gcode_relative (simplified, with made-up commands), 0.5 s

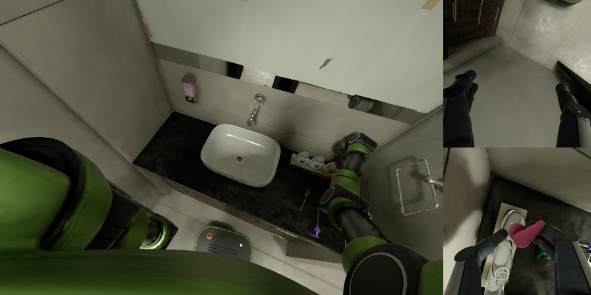R 644 -517 143, -15 -25 -96, -95 -22 21, 32, tips 0 -24 145, 12 23 146, -12 26 147. L 134 593 122, 7 19 -98, -98 -19 -10, 126, tips 0 75 145, 12 -74 147, -12 -74 146. Base. Camera 100 16 955, 51 13 -85, 24 -97 0

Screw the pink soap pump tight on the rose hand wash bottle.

T1 G91 G1 X-2.1 Y0.7 Z-0.1 A0.2 B-0.4 C54.0 S37.7
T1 M100 (thumb) 0.0 -0.6 1.0
T1 M100 (index) 0.0 1.2 1.0
